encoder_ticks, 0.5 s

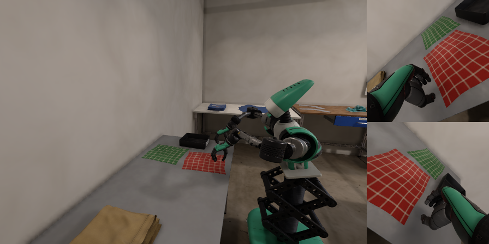R joints 108 64 -91 133 59 -77 71, 479 -155 98, 0 1 -100, 100 4 0, 29, tips 15 26 124, 21 70 125, 4 71 125, -13 72 122, -28 74 109. L joints 127 56 -110 132 63 -72 79, 478 127 104, 0 1 -100, -100 4 0, 31, tips 15 -25 125, 21 -71 125, 4 -72 125, -12 -72 122, -28 -74 109. Torso joints 165. Base. Camera 447 1224 681, 23 -93 -29, -97 -24 -1
3276,2774,1013,3558,2724,1173,2853,29,15,26,124,21,70,125,4,71,125,-13,72,122,-28,74,109,3498,2682,799,3547,2770,1229,2945,31,15,-25,125,21,-71,125,4,-72,125,-12,-72,122,-28,-74,109,165,0,0,2048

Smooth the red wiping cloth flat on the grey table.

3259,2702,970,3578,2657,1141,2971,34,15,22,124,21,71,125,4,71,125,-13,72,122,-27,74,109,3453,2658,776,3583,2694,1216,3044,34,15,-23,125,22,-72,125,4,-72,125,-12,-72,122,-27,-74,109,164,0,0,2048
